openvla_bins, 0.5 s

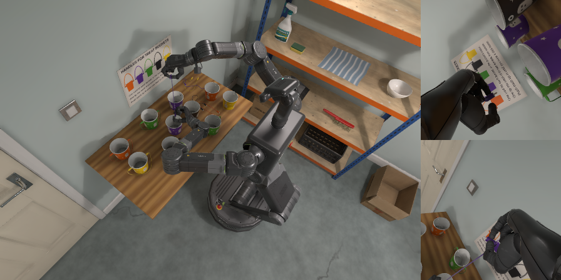R -192 -297 1129, -37 47 80, -93 -21 -30, 0, tips 18 36 106, 19 54 108, 6 45 62, -10 43 56, -22 42 51. L -223 -149 1399, -99 -7 11, -12 85 -52, 7, tips 18 -31 106, 18 -63 108, 6 -44 74, -10 -40 66, -22 -39 60. Base. Camera 2143, 7 -52 -85

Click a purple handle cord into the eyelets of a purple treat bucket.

128 128 128 128 128 128 1 128 128 128 128 128 128 128 128 128 128 128 128 128 128 128 129 128 127 128 128 128 20 128 128 128 128 128 128 128 128 128 128 128 128 128 128 128 128 128 128
